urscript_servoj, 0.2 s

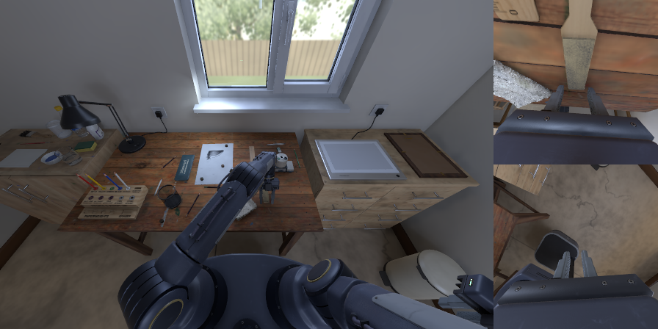R joints 49 -26 -32 120 -18 63 -26, 36 -473 281, 0 0 -100, -76 -65 0, 22. L joints -37 94 -32 42 32 90 20, 444 -103 16, -58 0 -82, 0 -100 0, 46. Torso joints 520. Base. Head 0 50. Camera 49 -2 779, 64 0 -77, 0 -100 0
servoj([0.8582, -0.4508, -0.5588, 2.0878, -0.3194, 1.1040, -0.4511]) # right
rq_move(204) # right
servoj([-0.6404, 1.6439, -0.5565, 0.7322, 0.5570, 1.5759, 0.3474]) # left
rq_move(148) # left
set_torso([0.520])
set_base([0.000, 0.000, 0.0000])
set_head([-0.0002, 0.8715])

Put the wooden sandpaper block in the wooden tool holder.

servoj([-0.6368, 1.6442, -0.5624, 0.7149, 0.5517, 1.5720, 0.3507]) # left
